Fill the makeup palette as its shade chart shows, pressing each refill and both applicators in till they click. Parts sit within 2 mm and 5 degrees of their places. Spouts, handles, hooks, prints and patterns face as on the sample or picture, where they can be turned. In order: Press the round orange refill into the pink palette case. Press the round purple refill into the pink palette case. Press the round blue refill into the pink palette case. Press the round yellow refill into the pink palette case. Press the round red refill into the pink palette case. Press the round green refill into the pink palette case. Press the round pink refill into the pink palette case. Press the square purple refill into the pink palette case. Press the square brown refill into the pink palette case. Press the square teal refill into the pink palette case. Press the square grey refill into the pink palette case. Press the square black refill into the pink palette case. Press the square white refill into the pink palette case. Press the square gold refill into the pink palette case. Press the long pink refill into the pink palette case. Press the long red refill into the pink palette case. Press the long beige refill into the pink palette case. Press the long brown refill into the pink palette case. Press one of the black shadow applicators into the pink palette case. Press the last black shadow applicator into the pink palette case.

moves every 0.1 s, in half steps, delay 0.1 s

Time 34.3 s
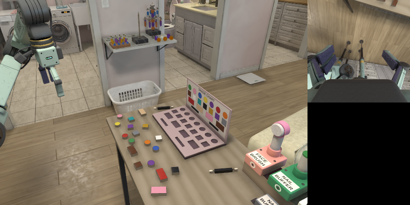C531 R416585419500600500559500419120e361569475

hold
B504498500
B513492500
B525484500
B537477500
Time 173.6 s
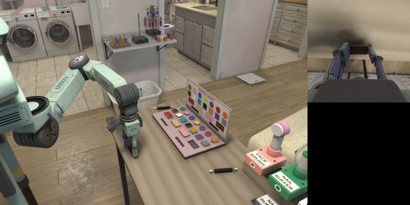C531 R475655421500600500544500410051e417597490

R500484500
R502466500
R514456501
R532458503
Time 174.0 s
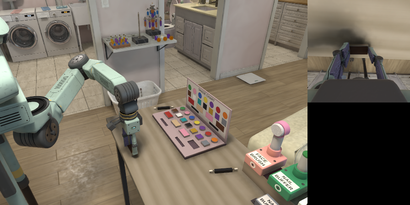C531 R475652421500600500544500410051e417595490

R554466504500502500500
R574474505
R592484508
R602492508502502498500
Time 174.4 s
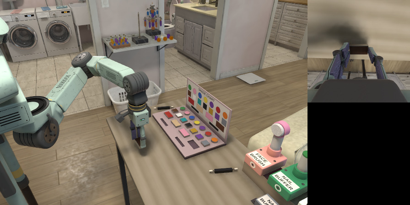C531 R486644422499600500543500410051e424593487

R608498507
R608500509500502498500
R608500509500502498500
R607502509
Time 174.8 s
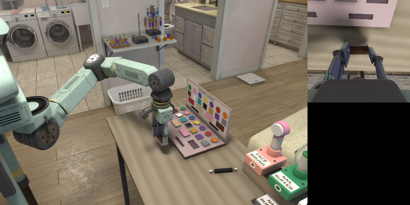C531 R508643423499600500542500409051e439593480

R598506506502502498500
R588510506
R570516505500502498500
R554522506500502498500
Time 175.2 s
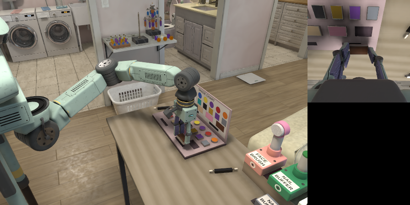C531 R529644425499600500540500409051e453595471

R536524504
R522522503502502498500
R510514500
R502506500500500498500
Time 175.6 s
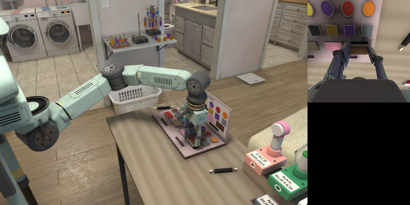C531 R537649426499600500539500408051e458598467

hold
hold
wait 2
R500502500
R500506500
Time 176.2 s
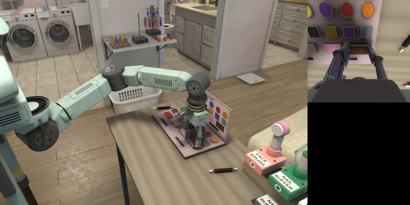C531 R538650426500600500539500408051e458599467

R500510500
R500510500
R500512500
R500514500
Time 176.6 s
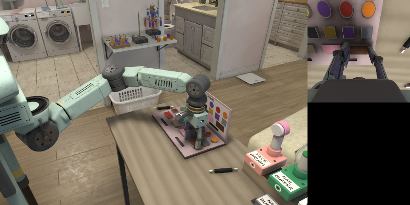C531 R538651426500600500539500408051e458600468

R500516500
R500524500
R500532500
R500538500
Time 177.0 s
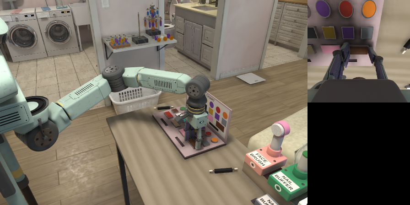C531 R538652426500600500539500408051e458600468

R500540500
hold
hold
R500518500
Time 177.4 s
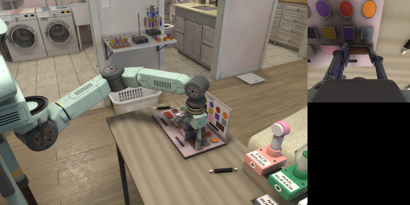C531 R538652426501600500539500408051e458600468

R500502500500500504510
R500498500500500502507
hold
hold
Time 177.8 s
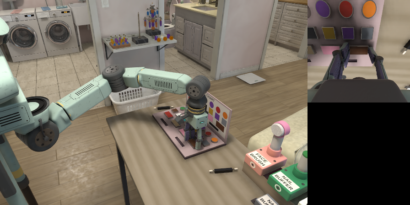C531 R538652426500600500539500408055e458600468

R500496500
R500484500
R502466498
R509458488500506500500
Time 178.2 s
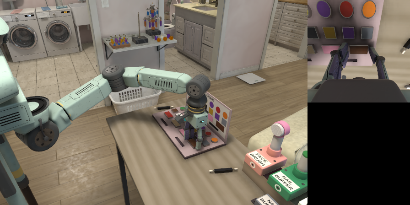C531 R538651426500600500539500408058e458599468

R519462473500510500465
R530480453500514500500
R541492438500518500500
R553504426500518500500
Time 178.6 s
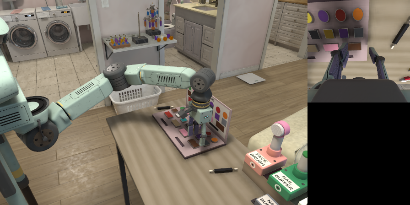C531 R541644420500600500533500406055e462596462

R559508417500518500500
R557512418500520500500
R549516426500520498500
R540520442500518498500
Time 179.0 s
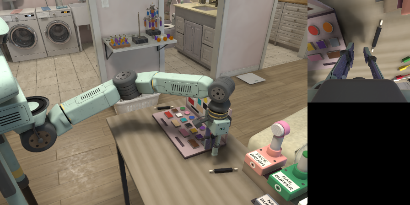C531 R553645404499600500519500402023e474598444

R532524457500516498500
R523526469500512498500
R513524481500508498500
R506514492
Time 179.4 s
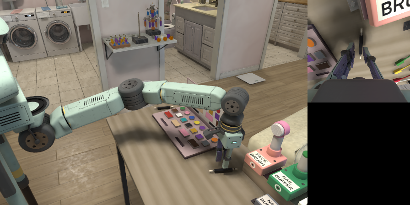C531 R560649394499600500508500400023e480601433

hold
hold
hold
hold
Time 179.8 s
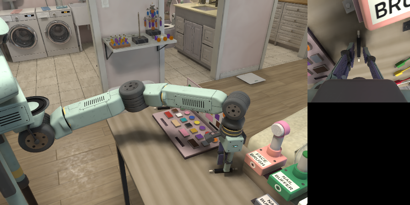C531 R561651393500600500506500400023e480602432

R498510500
R496520500
R498522500
R500516500500500500477
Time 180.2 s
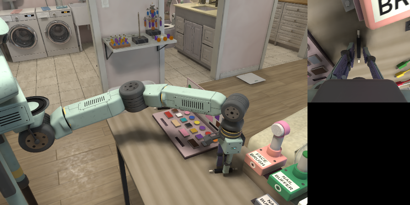C531 R560654393500600500506500400023e480603433

R500510500
R500506500
hold
hold
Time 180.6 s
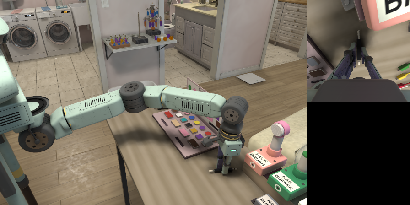C531 R560656393500600500506500400012e480604434

hold
hold
hold
R500484500
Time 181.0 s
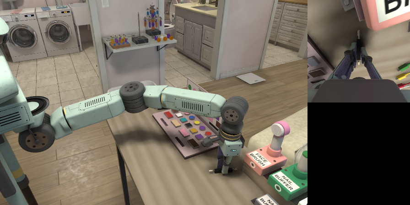C531 R560656393500600500506500400010e480604434

R500466500500498500500
R496456504500490500500
R492456508500480500500
R487464515500472500500
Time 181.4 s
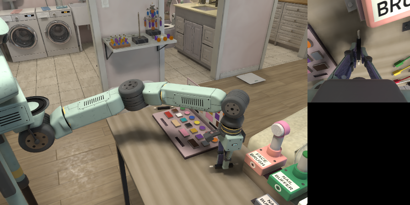C531 R560649393500600500511500401010e480602433

R481472519500466502500
R477482525500464502500
R473492529500462500500
R473498529500462500500
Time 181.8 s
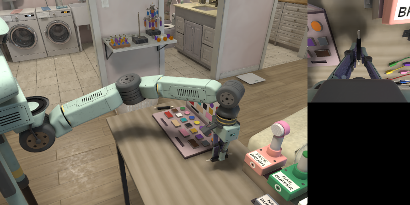C531 R556644398500600500535500406010e477598438

R473500529500462500500
R473500527500464502500
R473500527500464502500
R473500527500464500500
